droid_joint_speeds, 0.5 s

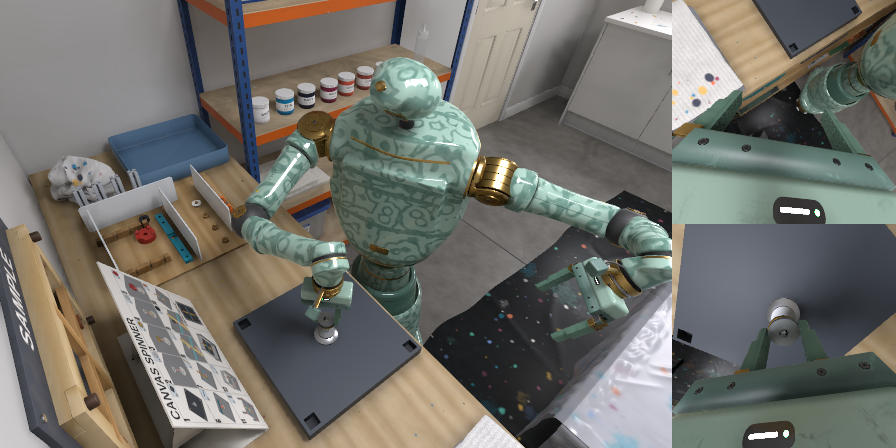R joints 75 15 -67 98 121 -139 111, 465 -34 106, 1 1 -100, 28 -96 0, 41. L joints -24 80 60 110 163 -122 -10, 361 411 274, 15 -54 -83, -96 -27 1, 110. Torso joints 288. Base. Camera 977 171 934, -68 -26 -68, -39 92 4

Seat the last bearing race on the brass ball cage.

[0.00, -0.01, -0.01, 0.01, -0.01, 0.01, 0.01, 0.68, 0.00, 0.00, 0.00, 0.00, 0.00, 0.00, 0.00, 0.00, 0.000, 0.000, 0.000, 0.000]
